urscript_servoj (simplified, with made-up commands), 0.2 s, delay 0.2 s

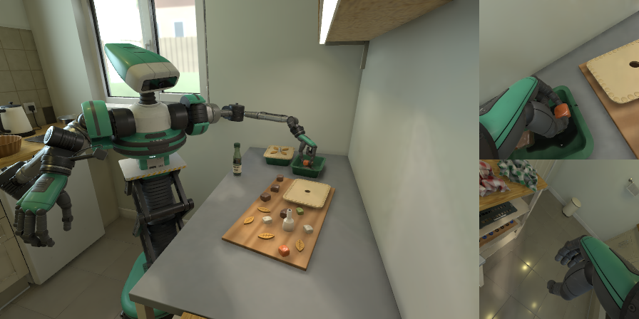R joints 51 54 -24 113 35 -109 61, 520 -349 177, 0 -1 -100, 78 -63 0, 40, tips 15 19 124, 21 74 125, 4 74 126, -12 75 122, -27 77 109. L joints 112 115 -106 85 100 -49 2, 358 671 83, 15 -26 -95, -86 -51 0, 11, tips 14 -29 124, 15 -65 125, 6 -45 64, -10 -42 57, -22 -41 52. Torso joints 241. Base. Camera 1139 -245 540, -78 51 -36, 55 84 0
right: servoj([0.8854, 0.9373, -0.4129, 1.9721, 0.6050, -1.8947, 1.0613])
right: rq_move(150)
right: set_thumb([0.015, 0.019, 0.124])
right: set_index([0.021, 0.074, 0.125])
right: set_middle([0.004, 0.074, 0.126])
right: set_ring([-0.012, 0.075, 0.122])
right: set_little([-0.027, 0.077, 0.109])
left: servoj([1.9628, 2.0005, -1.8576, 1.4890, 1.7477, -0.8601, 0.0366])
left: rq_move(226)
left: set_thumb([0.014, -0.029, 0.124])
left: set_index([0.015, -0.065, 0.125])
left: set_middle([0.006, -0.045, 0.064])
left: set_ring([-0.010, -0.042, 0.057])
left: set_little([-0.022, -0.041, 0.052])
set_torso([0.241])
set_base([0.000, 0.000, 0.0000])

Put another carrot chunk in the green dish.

right: servoj([0.8854, 0.9366, -0.4139, 1.9718, 0.6042, -1.8945, 1.0616])
right: rq_move(149)
right: set_index([0.021, 0.074, 0.126])
right: set_ring([-0.012, 0.075, 0.121])
right: set_little([-0.028, 0.077, 0.109])
left: servoj([1.9998, 2.0005, -1.9412, 1.4762, 1.7497, -0.8111, 0.0145])
left: rq_move(255)
left: set_thumb([0.015, -0.035, 0.122])
left: set_index([0.016, -0.058, 0.124])
left: set_ring([-0.011, -0.043, 0.057])
left: set_little([-0.021, -0.041, 0.052])
set_base([0.000, 0.000, -0.0006])
